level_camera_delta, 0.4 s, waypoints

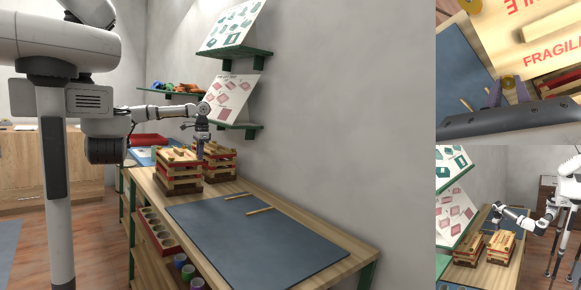R -61 305 1119, 0 100 0, -34 0 94, 27. Base. Camera 490, 2 21 98, 100 -9 0

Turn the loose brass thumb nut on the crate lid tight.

R499500499500498500515 B499500500
